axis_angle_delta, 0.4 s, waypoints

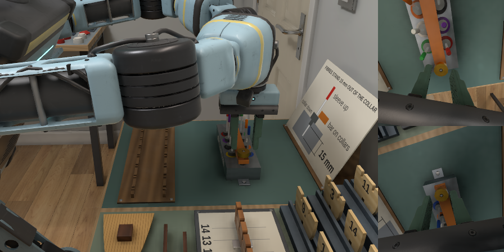R 563 -21 921, -1 -1 -100, -100 5 1, 33. L 563 155 919, -1 -1 -100, -91 42 1, 33. Base. Camera 417 -710 1303, 4 90 -44, 100 -4 0

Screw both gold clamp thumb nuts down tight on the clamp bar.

right position: -0.9 -1.2 7.8; rotation: -0.42 0.85 0.32 0.1; gripper: 6.3
left position: -0.6 0.6 6.8; rotation: 0.74 -0.48 0.47 0.4; gripper: 5.5
base: 0.1 0.0 0.0
